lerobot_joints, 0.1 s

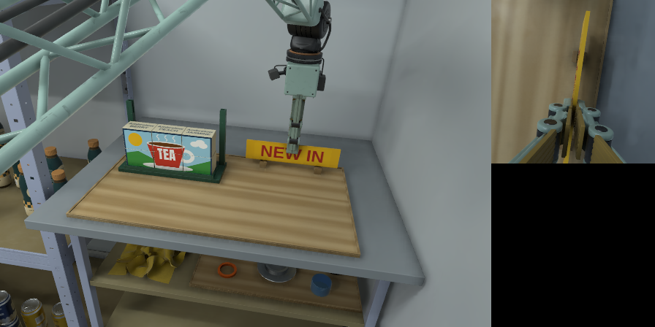R joints 17 65 48 0 67 73, 1042 -313 87, 0 0 -100, 100 0 0, 4. Torso joints 151. Camera 116 -294 520, 87 11 -48, 15 -99 5
{"j1.pos": 17.2, "j2.pos": 64.6, "j3.pos": 48.4, "j4.pos": 0.0, "j5.pos": 66.8, "j6.pos": 72.6, "grip.pos": 2, "t1.pos": 150.8}

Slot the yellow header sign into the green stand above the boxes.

{"j1.pos": 17.2, "j2.pos": 63.1, "j3.pos": 46.6, "j4.pos": 0.0, "j5.pos": 70.3, "j6.pos": 72.6, "grip.pos": 0, "t1.pos": 150.9}
